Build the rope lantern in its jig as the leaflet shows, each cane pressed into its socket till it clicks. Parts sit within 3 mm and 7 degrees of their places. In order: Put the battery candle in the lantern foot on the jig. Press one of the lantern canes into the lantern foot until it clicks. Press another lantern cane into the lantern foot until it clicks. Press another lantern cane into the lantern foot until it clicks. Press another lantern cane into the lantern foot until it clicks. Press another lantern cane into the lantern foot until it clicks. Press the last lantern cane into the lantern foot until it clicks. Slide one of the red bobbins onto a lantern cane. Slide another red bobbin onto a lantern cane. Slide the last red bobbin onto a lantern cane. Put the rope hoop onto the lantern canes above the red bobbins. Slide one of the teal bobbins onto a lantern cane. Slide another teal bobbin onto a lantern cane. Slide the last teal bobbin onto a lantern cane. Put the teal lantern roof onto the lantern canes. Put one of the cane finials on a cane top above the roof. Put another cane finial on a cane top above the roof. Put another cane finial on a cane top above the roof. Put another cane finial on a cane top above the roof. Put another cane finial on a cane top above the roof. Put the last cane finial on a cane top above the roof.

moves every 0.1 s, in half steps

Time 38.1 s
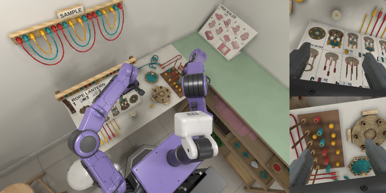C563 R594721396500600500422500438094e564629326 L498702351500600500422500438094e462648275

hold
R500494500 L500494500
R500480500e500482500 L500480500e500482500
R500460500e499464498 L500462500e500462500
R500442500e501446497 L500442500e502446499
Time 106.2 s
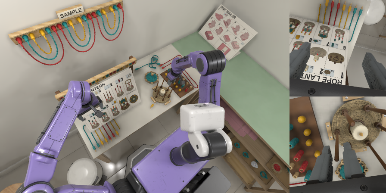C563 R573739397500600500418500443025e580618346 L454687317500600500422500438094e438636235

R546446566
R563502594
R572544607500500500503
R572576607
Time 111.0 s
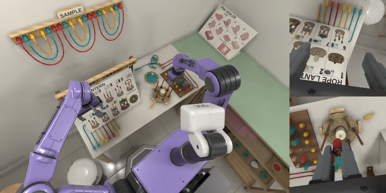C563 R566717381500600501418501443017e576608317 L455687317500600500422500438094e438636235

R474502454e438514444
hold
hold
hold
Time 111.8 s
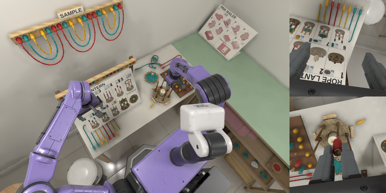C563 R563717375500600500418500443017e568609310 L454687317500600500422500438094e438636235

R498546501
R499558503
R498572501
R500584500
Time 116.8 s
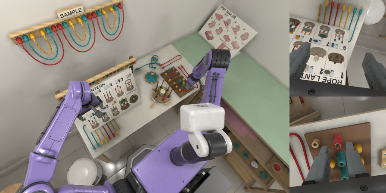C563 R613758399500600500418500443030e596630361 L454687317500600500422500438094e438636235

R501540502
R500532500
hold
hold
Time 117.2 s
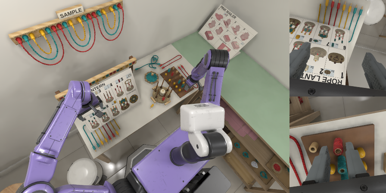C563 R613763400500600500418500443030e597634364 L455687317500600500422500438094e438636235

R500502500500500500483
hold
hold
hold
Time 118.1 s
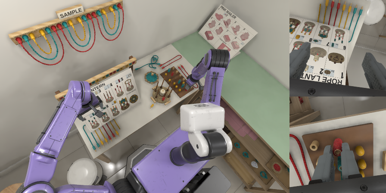C563 R613760400500600500418500443017e596632362 L455687317500600500422500438094e438636235

R456384495
R431378494
R405384493e420438417
R388392491e415448415
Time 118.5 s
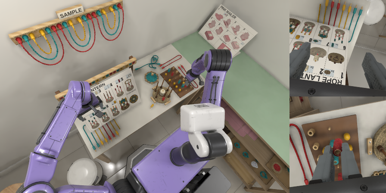C563 R605743399500600501418501443017e588621351 L455687317500600500422500438094e438636235

R379400492e415458415
R374404490
R372408488
R367412488
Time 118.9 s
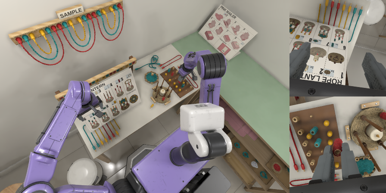C563 R587728398501600501418501443017e576615338 L454687317500600500422500438094e438636235

R359424489
R353440489
R351462490
R357480490e444516470
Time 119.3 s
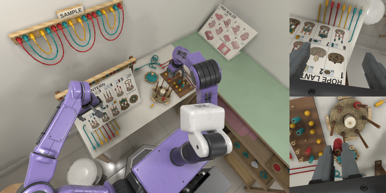C563 R566718397501600501418501443017e567614328 L454687317500600500422500438094e438636235

R381492491e452516482
R408498494e463514488
R443500496e479510495
hold
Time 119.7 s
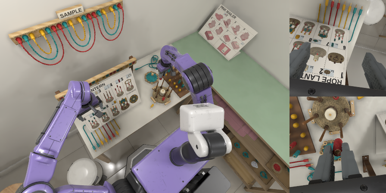C563 R551717396501600500418501443017e561616326 L454687317500600500422500438094e438636235

hold
hold
hold
R500514500
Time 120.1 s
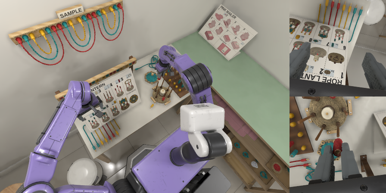C563 R549717395500600500418500443017e560616326 L454687317500600500422500438094e438637235

R500528500
R499546498
R499558498
R499572498
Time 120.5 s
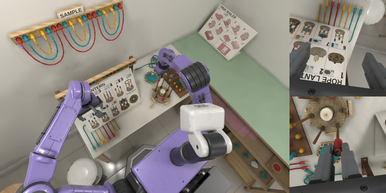C563 R549723395500600500418500443017e560618328 L454687317500600500422500438094e438637235

R500584500
R500602500
R500616500e476548560
R500624500e475556565
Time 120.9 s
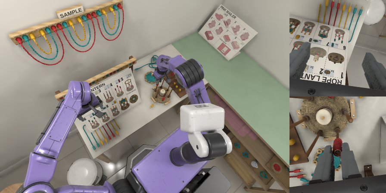C563 R549738395500600500418500443017e557622336 L454687317500600500422500438094e438637235

R500622500e477560564
R502602499e484552555
R502578499
R502548499
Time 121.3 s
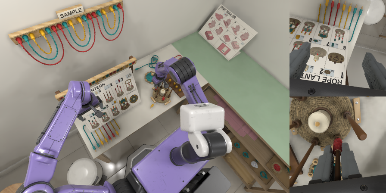C563 R549753395500600500418500443017e554631344 L454687317500600500422500438094e438636235

hold
hold
R499502498
hold
hold
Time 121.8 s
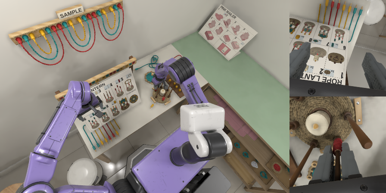C563 R549755395500600500418500443017e554632346 L454687317500600500422500438094e438636235

R500500500500500500510
hold
hold
hold
R500492500
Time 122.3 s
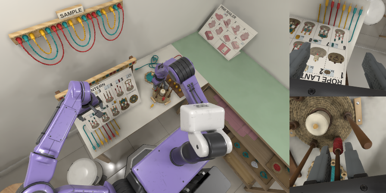C563 R549755395500600500418500443027e554632346 L454687317500600500422500438094e438636235

R500480500
R500456500
R500424500
R500394500
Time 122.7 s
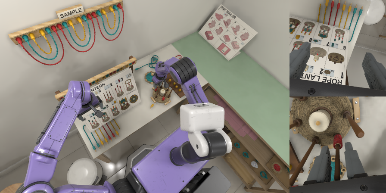C563 R549749395500600500418500443027e555629344 L454687317500600500422500438094e438636235

R500370500
R501376521e518454446
R502402557e514482486
R513448591
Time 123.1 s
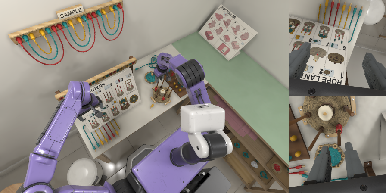C563 R549731399500600501418500443027e557622335 L454687316500600500422500438094e438636235

R531494612
R556532614
R578558601
R595570588
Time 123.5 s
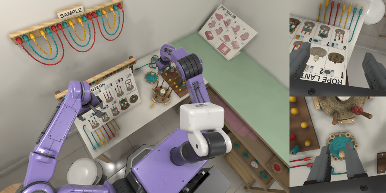C563 R556735415500600499418500443027e561627347 L454687317500600500422500438094e438636235

R607576580
R610578576502500499503e549566586
R610580576e552572581
R607578573e552576575
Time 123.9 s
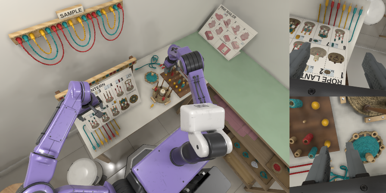C563 R572746426500600499418500443030e568637360 L454687317500600500422500438094e438636234

R603576570
R589564561
R571550546
R548534531
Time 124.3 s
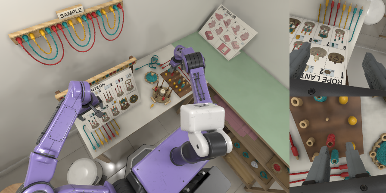C563 R585755435500600499418500443030e576647369 L455687317500600500422500438094e438636235

hold
hold
hold
hold
hold
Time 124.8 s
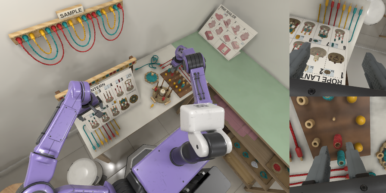C563 R587757437500600500418500443030e578650371 L454687317500600500422500438094e438636235

R500514500
R500526500
R500538500
R500540500
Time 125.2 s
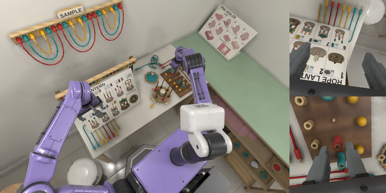C563 R587760437500600500418500443030e578652372 L454687317500600500422500438094e438636235

R500530500
hold
hold
R500502500500500500483
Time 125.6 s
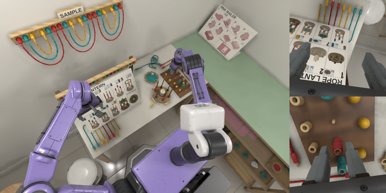C563 R587763437500600500418500443030e578654373 L454687317500600500422500438094e438636235

hold
hold
hold
R500498500501500502496
R500486500
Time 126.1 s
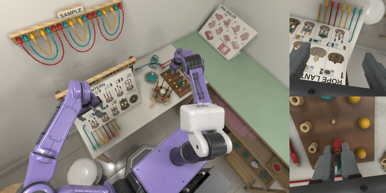C563 R587763437500600500418500443017e578655373 L454687317500600500422500438094e438636235

R500468496
R497436486
R491406469
R480390441e476398441
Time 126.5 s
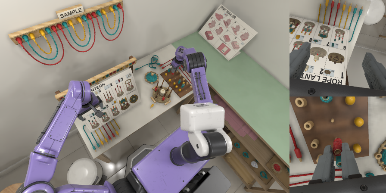C563 R586755435499600501418500443017e579648371 L455687317500600500422500438094e438636235

R470386415
R465388396
R462390386
R462392382
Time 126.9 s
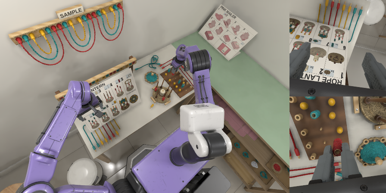C563 R581738421500600501418500443017e574631358 L454687317500600500422500438094e438637235

R461394380
R463396384
R465402389
R472420408
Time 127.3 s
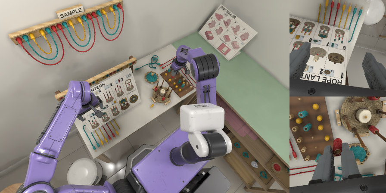C563 R576723404500600501418500443017e571617340 L454687317500600500422500438094e438637235

R478442431
R487466460e488482451
Re489492476
R497494493
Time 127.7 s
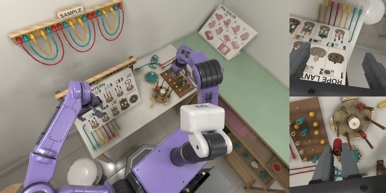C563 R574717397500600501418500443017e570613329 L454687317500600500422500438094e438636235

hold
hold
hold
R500512500
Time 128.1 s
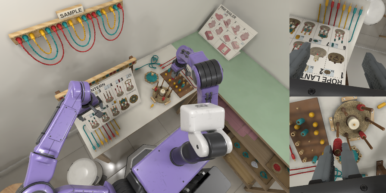C563 R573717397500600500418500443017e569613329 L454687317500600500422500438094e438636235

R500528500
R500546500
R500558500
R500572500
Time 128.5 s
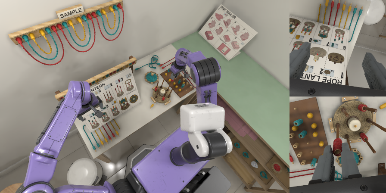C563 R573723397500600500418500443017e569614332 L454687317500600500422500438094e438636235

R502584499
R502600499
R502614499
R500624500
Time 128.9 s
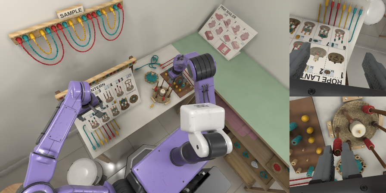C563 R574738397500600500418500442017e569619341 L454687317500600500422500438094e438636235

R500622500e493562577
R500604500e494556564
R502578499e494546547
R500546500e499528530
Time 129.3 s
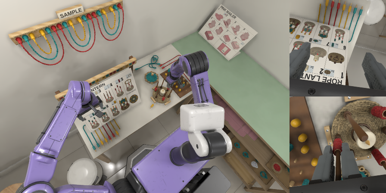C563 R574753397500600500418500443017e568627351 L454687317500600500422500438094e438637235

R499524498e499514515
Re500506506
hold
hold
hold
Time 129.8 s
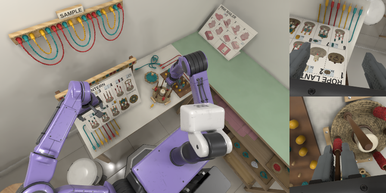C563 R573755397500600500418500443017e568629353 L454687317500600500422500438094e438636235

R500498500500500500510
hold
hold
R502500499
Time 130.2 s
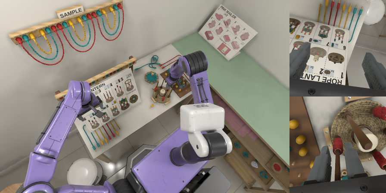C563 R573755397500600500418500443027e568629353 L454687317500600500422500438094e438636235

R502498499
R500488500
R500470500
R500436500
R500402500
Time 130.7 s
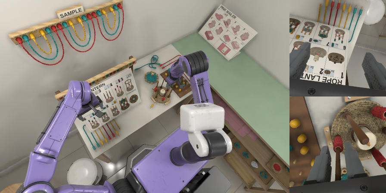C563 R574752397500600500418500443027e568627351 L454687317500600500422500438094e438636235

R498374501
R494362502500500500504
R484380508501490504500
R472410517503476507508
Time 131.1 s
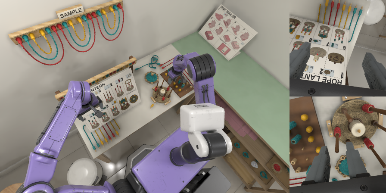C563 R573734397499600501419500442031e569618339 L454687317500600500422500438094e438636235

R460442526505464513500
R452466531506456515505
R447478535507452519500
R444484534509450518505e538498522
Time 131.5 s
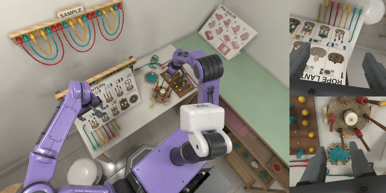C563 R567726401492600503432497427042e574615337 L454687317500600500422500438094e438636235

R444486534510450520500e540502526
R442486533509450518505
R442488534509450518500
R442488534509450518505
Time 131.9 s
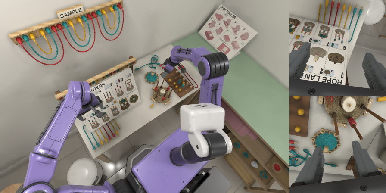C563 R558724406482598504453495412052e579615341 L454687317500600500422500438094e438636235

R444488534510450520500
R444486532510450520505
R444486532510450520500
R444486532509450518505
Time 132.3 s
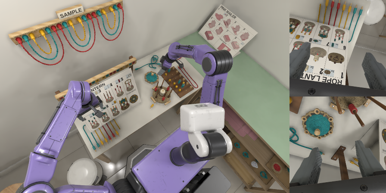C563 R550722411472596502477496403062e586618347 L454687317500600500422500438094e438636235

R445486531509452518500
R449488530508456516500
R460490524506464515500
R470492518504474511500
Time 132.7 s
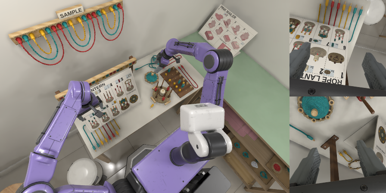C563 R542721415464593498501498400067e590622353 L454687317500600500422500438094e438636235

R482494509503484507500
hold
hold
hold
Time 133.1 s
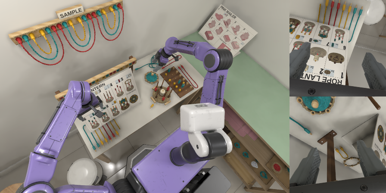C563 R540720417461592497508500400067e591623355 L454687317500600500422500438094e438636235

hold
R504502492499504498500 L501502504500494500500
R509502479498510494500 L505502507500488500493
R521506458496522491500 L509506512500476500500
R532508437494532485500e474458443 L511508517500464500495
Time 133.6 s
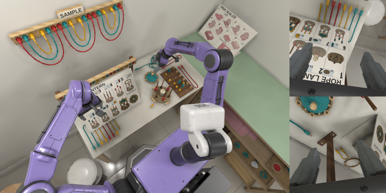C563 R541720415463593497504499400067e590622353 L455688318500600500425500434087e438636235

R542510418495540481500 L515512522500454500500
R549510409493546477497 L516512526500448500494
R551510404493548477500 L517512528500444500500
R553512401491550476500 L519514527500444500495
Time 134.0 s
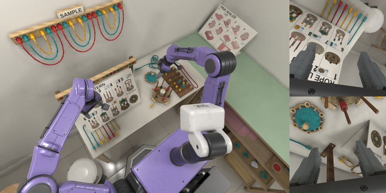C563 R547722402472596502483497402064e585614341 L457689321500600500443500418076e438636239

R554512400491550476500 L519514529502442499500
R554512399491550476500 L519514529502444499494
R554512399491550476500e442480409 L518514530502442499500
R554510399491550476497e442488409 L519514527500444500494
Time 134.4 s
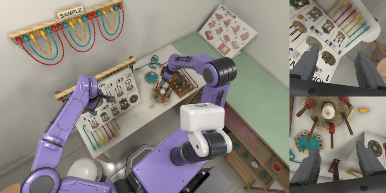C563 R555723387484599503458496409064e578610328 L460691325500600500469500405065e439637244

R553510401491548476500e443494410 L519514527500444500500
R548510407492546478500e450500418 L518514530500444500495
R540508423493538481500e460502434 L519514529500442500500
R530506444495528487500e471504451 L519514529500442500494
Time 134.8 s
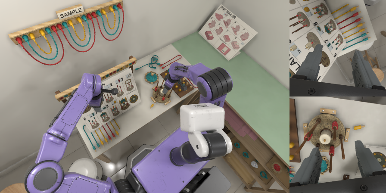C563 R562725373497600502437499422061e571609315 L462694329500600499498500400054e440637249

R519504465 L519514529501442502500
R511502483497508497500 L518514530503444501495
R504502492 L518514530502444499500
L518512530502444499495
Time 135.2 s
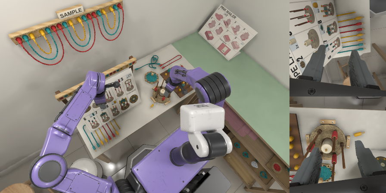C563 R564725369500600500432500427061e569609312 L465696334500600500527500404043e442637253

L517512528500444500500
L518512525500448500500
L515510522500456500500
L511508517500468500500
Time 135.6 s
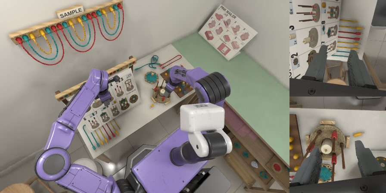C563 R564726369500600500432500427061e569609312 L468697338500600500552500414038e443638258

hold
L504502505500490500497
L501500502502496499497
hold
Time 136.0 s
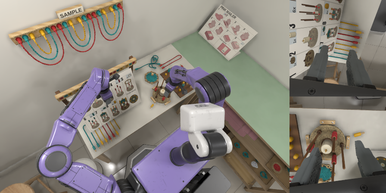C563 R564726369500600500432500427061e569609312 L468698339500600500559500419035e444638259

L500500500
L500500500500500500500
hold
hold
B500500499
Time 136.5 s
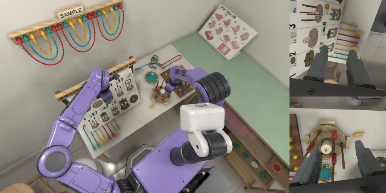C563 R564726369500600500432500427061e569609312 L468698339500600500559500419035e444638259

B500500492
B500500478
R503500501 B500500460
L505500502 B500500444
